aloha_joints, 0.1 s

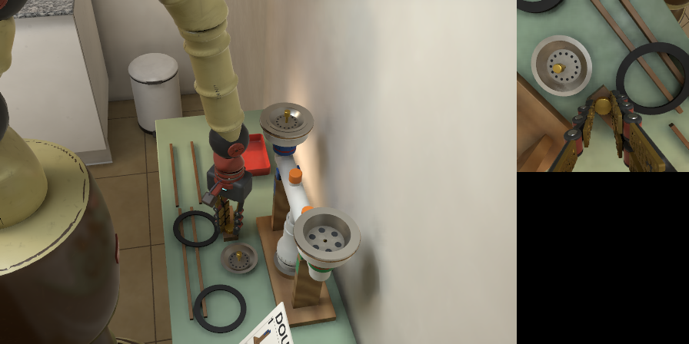R joints -13 26 52 93 1 9 -39, 453 101 40, -1 0 -100, -79 62 1, 24. Torso joints 419. Camera 351 -675 1011, 15 69 -71, 98 -19 2
[-0.232, 0.446, 0.903, 1.631, 0.013, 0.166, -0.685, 0.18, 0.419]

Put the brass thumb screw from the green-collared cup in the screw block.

[-0.231, 0.445, 0.903, 1.631, 0.012, 0.166, -0.686, 0.25, 0.419]
